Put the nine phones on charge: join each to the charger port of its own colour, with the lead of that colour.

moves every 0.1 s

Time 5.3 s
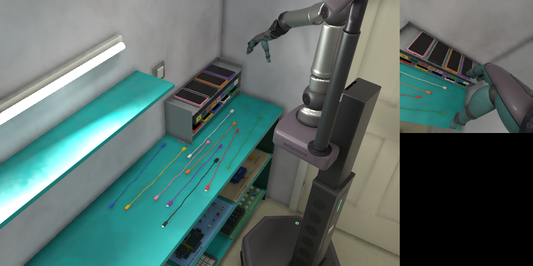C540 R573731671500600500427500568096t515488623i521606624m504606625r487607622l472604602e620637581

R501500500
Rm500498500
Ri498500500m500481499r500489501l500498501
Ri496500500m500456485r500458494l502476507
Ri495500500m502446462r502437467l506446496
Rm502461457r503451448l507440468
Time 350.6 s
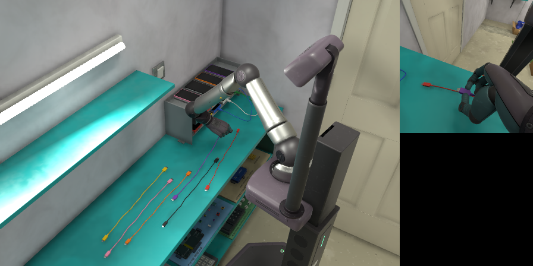C540 R535816636522587545589500455002t518534606i518557608m507545563r490543556l478542551e551711596

R524469532500477500500
R526471535500475500500
R526473536500475499500
R527474537500475500500
R527475539500475500500
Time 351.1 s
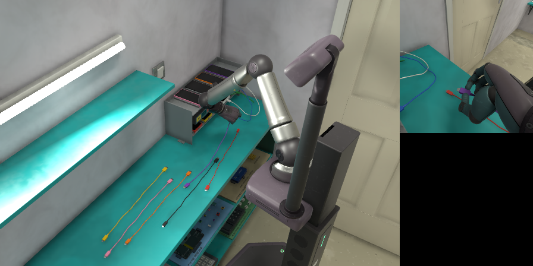C540 R545805651506587549599500487002t518534606i518557608m507545563r490543556l478542551e562699592

R528475541500475500500
R529476543501475500500
R529477545501475500500
R528477547501475500500t500506497i501493496
R527479547500475500500t500507497i501492495
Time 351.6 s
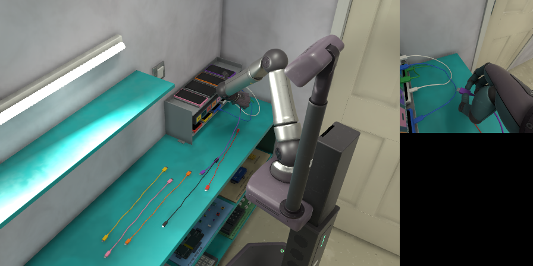C540 R555796669489587548598500522002t518534606i518557608m507545563r490543556l478542551e575691589

R524481548501475500500t500509496i502491494
R522484548501475500500t501510495i502489493
R518487548501475500500t501511494i502488493
R515490549501475500500t501513493i503487492
R511493549500475500500
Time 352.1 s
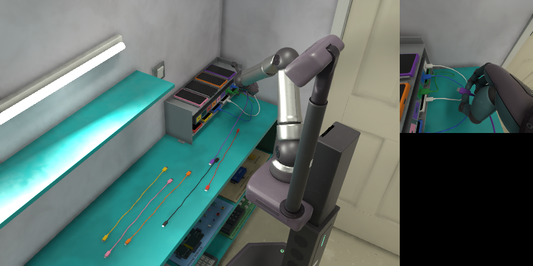C540 R563791688473587542584500554002t518534606i518557608m507545563r490543556l478542551e586690589

R507495550500475500500
R504498551500475500500
R501500552501475501500
R498502553501475501500
R493504549501479501500
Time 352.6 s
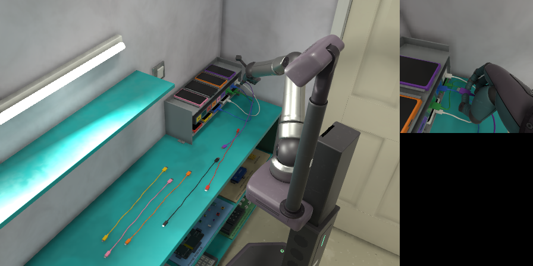C540 R563791708461587529561500580002t518534606i518557608m507545563r490543556l478542551e598700598

R486507541501486501500
R484508528
R487506515
Rt501509496i502491494
Rt500505498i501494496
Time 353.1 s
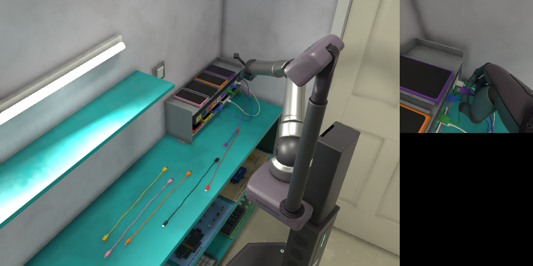C540 R559793718458587526553500585002t518534606i518557608m507545563r490543556l478542551e602712606

hold
hold
hold
hold
R499498498
R498498497
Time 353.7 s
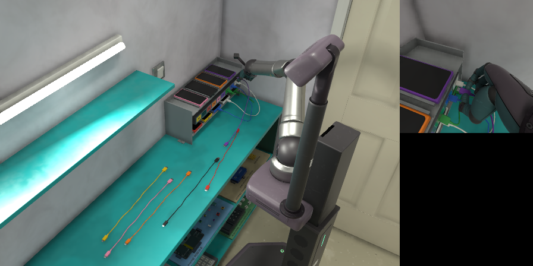C540 R559793718458587526553500585002t518534606i518557608m507545563r490543556l478542551e602712606

hold
hold
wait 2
R494498503502498498500
R488497507503497497500
R486497508
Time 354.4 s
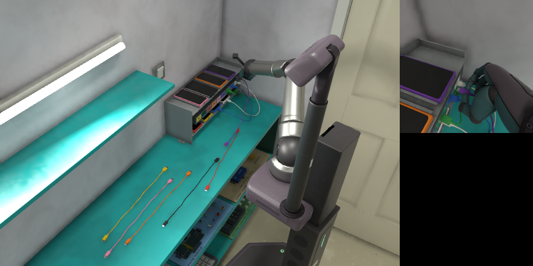C540 R557793718459587527552498585002t518534606i518557608m507545563r490543556l478542551e600712607

R488498506
R493499503501500499500
R495498502
R494498501
R494498501500501500500
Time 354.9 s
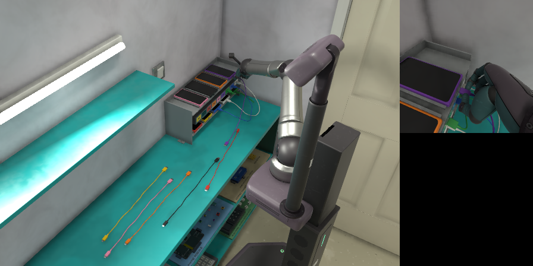C540 R554793721460587528551496586002t518534606i518557608m507545563r490543556l478542551e598714608

R495499500
R497499500500501500500
Rt501506497i501492496
R498499499t502508496i502491495
Rt502509496i502490494
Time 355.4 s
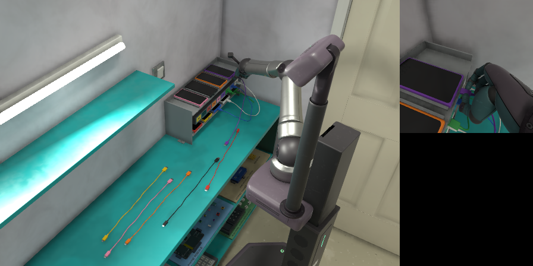C540 R553792721460587528552496585002t517534606i518557608m507545563r490543556l478542551e597714608

Rt502511495i502489493
Rt502512494i503488492
Rt502513493i503486491
R497499499499500501500t504522487i505479485m500500501r500500501
R496499499498501501500t504527482i506475480
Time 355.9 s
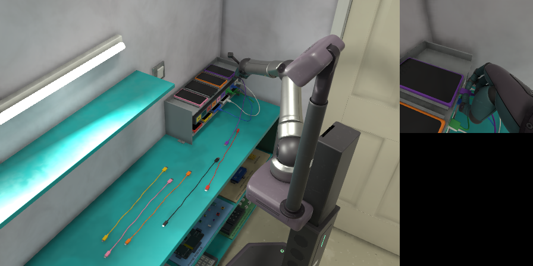C540 R553792721460587528552497585002t517534606i519557608m507545563r490543556l478542551e597714608

R495500500t504527481i506475479
R493499500499501501500t505528480i507474478m500500499r500500499
R492499500499501501500
R490499500t505526483i506475481
R492499500500501500500t502513494i503487493r499500500
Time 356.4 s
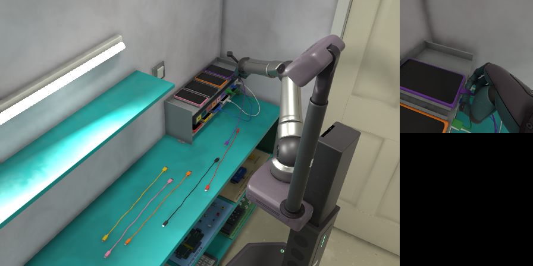C540 R552792722460587527554499584002t517535607i518558608m507545563r490543556l478542551e596716609

R495499499501500499500t500499500i500499500m500500501r500500501
Rt500497500i500502500
Rt501495500i500504499
R499500498i500504499
Rt500498500
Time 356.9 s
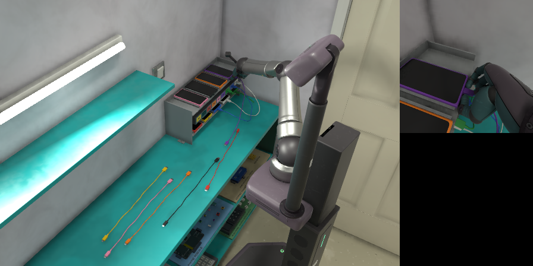C540 R550793722460588528554498584009t517530606i518562608m507545563r490543557l478542551e595716609

hold
Ri500501500m500499502r500499502l500499501
R509501494500501501500m500499506r500498504l500499503
R521504488499502502500t501502500i500498500m499499510r500498509l501498507
R524505487498502502500t500505500i500495500l501498507
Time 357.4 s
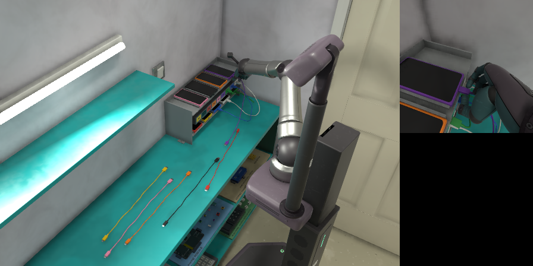C540 R554793720460587528555499583007t517531606i518562608m506543572r490540563l479539556e596714608

R517504490498502501500
Ri500496500l500500502
Rt500502500
hold
Rt500498499i500498499
Rt501506496i502491496m500500499r500500498l500500499
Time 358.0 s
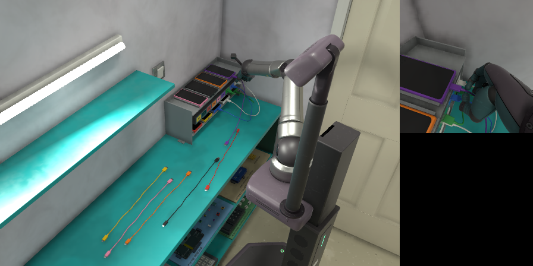C540 R557794718460587527556500583000t517535606i518558608m506543574r490540566l479539560e599713607

Rt500501500i500499500m500500501r499500500l501500500
Rt501508497i501493497m500500499r500500499l500500499
Rt500497501i499501501m500500501r500500501l500500501
Rt501501499i501497499m500501499r500500499l500500499
Rt501504498i501495498m500500497r500500497l501500497
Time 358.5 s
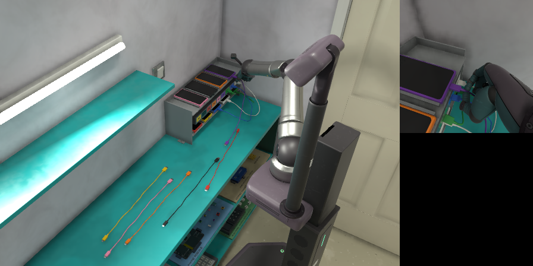C540 R557794718460587527556500583000t518537605i519553607m506543573r490540565l479539559e599713607

R497498500t501504499i501496498
R493497502t500502500i500498500m500500497r500500497
R488496503t500500501i500499501m500500497r500500497l500500498
R485496504t500499501i499500501m500501498r500501498l500501499
R483497503m500500501r500501501l500501501
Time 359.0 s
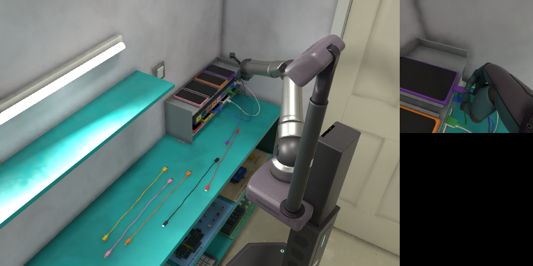C540 R555794720460588527557500582000t517537606i519554608m506544568r490541561l479540555e598714608

R486498503m500500503r500500502l500500502
R486498502m500500503r500500503
R487498501m500500502l500500502
hold
Ri501496498m500500501
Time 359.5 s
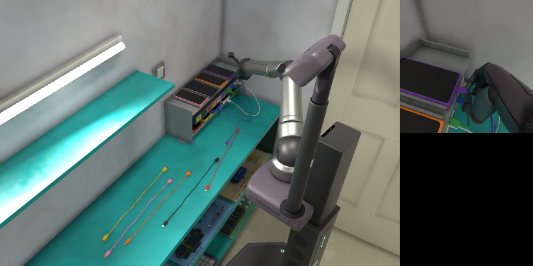C540 R554794720460588527557500582000t513536605i518557609m506543572r490541564l479540558e597715609

R492499499i501497498m500500501
R493499498t504500501i500499498m500500502r500499501l500499501
R494499498t504494502i499505498m500500502r500500502
Rt503495502i500505498r500500502
Rt501496500i499504499
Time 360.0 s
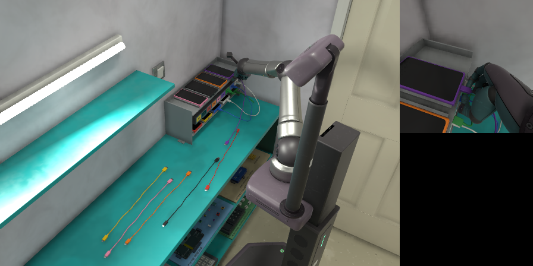C540 R551794720460587527556500583007t517531607i518563608m506543574r490541566l478539559e596715609

Ri500503499
R509499495m500500501
R520500491i500499500e508489493
R523500489
R517499492
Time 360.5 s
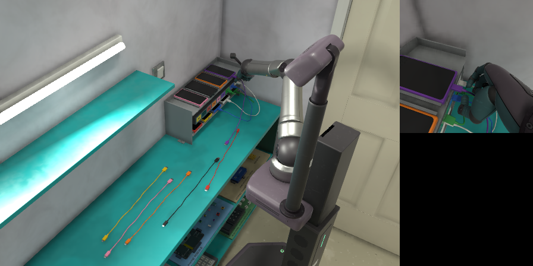C540 R557794718460587527556500583008t517530606i518564608m506543574r490541566l478539559e598713607

hold
hold
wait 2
R499498498
R497498496 B501499499
R495499494500499500500 B501497498
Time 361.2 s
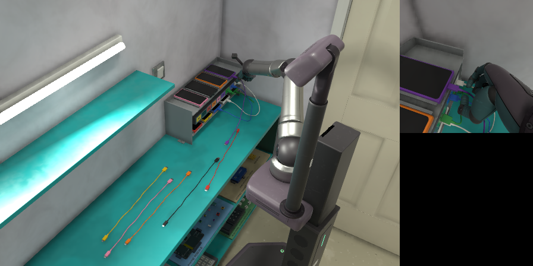C540 R558794717460587527556500583008t517530606i518564608m506543574r490541566l478539559e599712607

R492499492 B501495496
R490499491 B502493495
R487499488501499500500 B502492494
R484500486500498500500 B503491493
R482500484500498500500 B503490492
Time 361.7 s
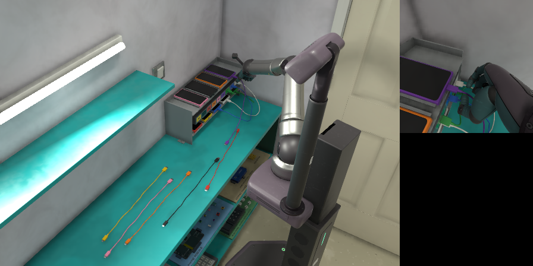C540 R558794718460587527556500583008t517530606i518564608m506543574r490541566l478539559e600709609

R480498482500497500500 B503489491
R477498481 B503488491
R475499479500497500500 B504486490
R473499478500497500500 B505485489
R472500477500497500500 B505485488
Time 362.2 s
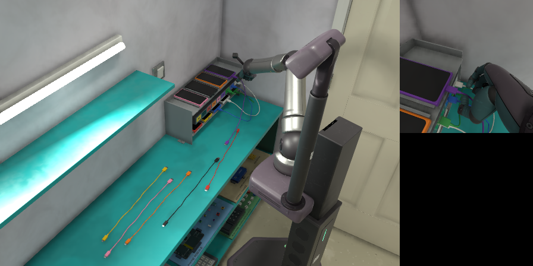C540 R559794719460587527556500583008t517530606i518564608m506543574r490541566l478539559e601705612

R471500475500497500500 B504485488
R469498473500497500500 B504484487
R469499473500497500500 B505483487
R469499474500497500500 B505483487
R468500473500496500500 B505483487
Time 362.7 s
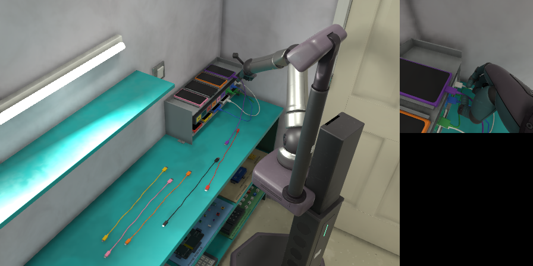C540 R559794719460587528557500582008t517530606i518564608m506543574r490541566l478539559e603700617

R468499473500496500500 B505483487
R468499473500496500500 B505483487
R469500474500497500500 B505483487
R469499474500497500500 B504484487
R471499475500497500500 B504484488
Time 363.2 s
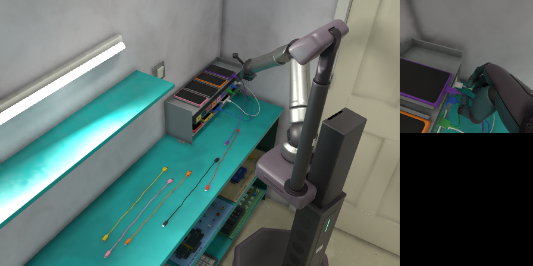C540 R559794719460587528557500582009t517530606i518564608m506543574r490541566l478539559e605697621

R472499476500497500500 B504485489
R473499477500497500500 B504486489
R475499479500497500500 B504487490
R476499480 B504488491
R479499482500498500500 B503489492
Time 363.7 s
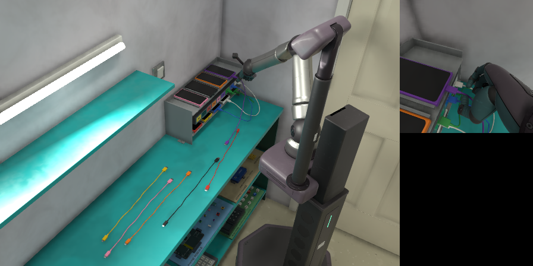C540 R559794718460587527556500583008t517530606i518564608m506543574r490541566l478539559e608694625

R481499484500498500500 B503490492
R483499485500498500500 B502492493
R486499488 B502493495
R488500490 B502495496
R491500491500499500500 B502496497
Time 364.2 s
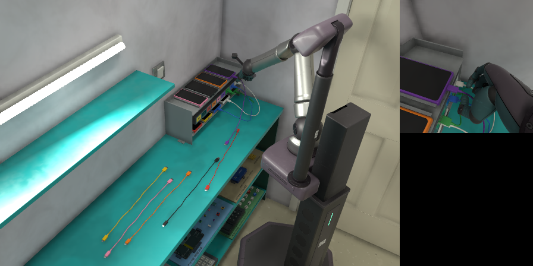C540 R558794718460587528556500583008t517530606i518564608m506543574r490541566l478539559e609693628

R495500494 B501497498
hold
hold
hold
hold
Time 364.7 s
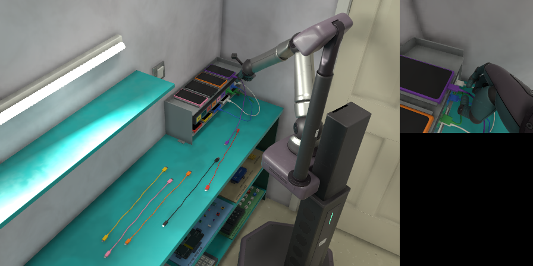C540 R558794718460588527556500583008t517530606i518564608m506543574r490541566l478539559e609693628

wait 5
Re501503498
hold
R501498499e503506496
Re503507495
Re504509494
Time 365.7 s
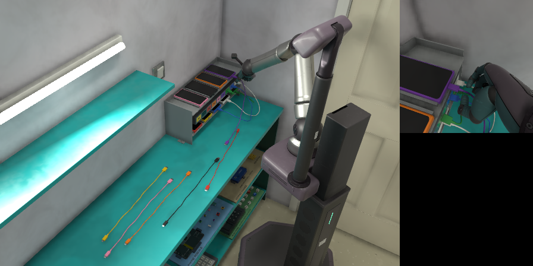C540 R558794718460588527556500583008t517530606i518564608m506543574r490541566l478539559e610694627

Re503509494
Re504510494
R500499499e504511494
Re505513493
Re505514492
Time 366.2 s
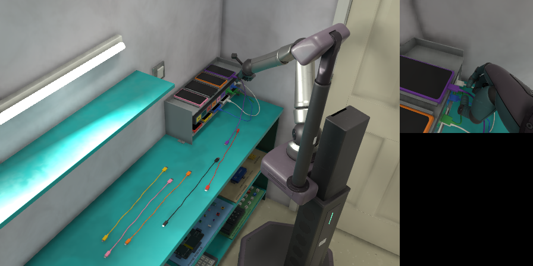C540 R558794718460588527556500583008t517530606i518564608m506543574r490541566l478539559e611698624

Re505516491
Re506516491
Re506518491
Re506519491
Re506520491
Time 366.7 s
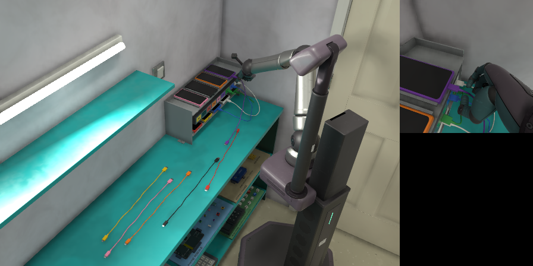C540 R558794718460588527556500583008t517530606i518564608m506543574r490541566l478539559e613705620

Re506521491
Re506521491
Re505522491
Re505522491
Re505523492
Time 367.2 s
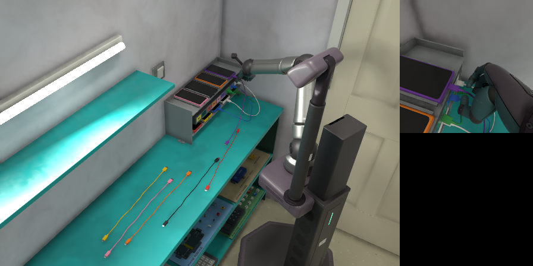C540 R558794718460588527556500583008t517530606i518564608m506543574r490541566l478539559e616713617

Re505523492
Re505523493
Re504523493
Re504523493
Re503524493
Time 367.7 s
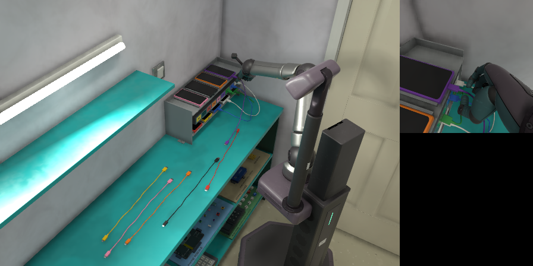C540 R558793718460588527556500583008t517530606i518564608m506543574r490541566l478539559e617722613

Re503525494
Re503525494
Re502525495
Re502525495
Re501525496
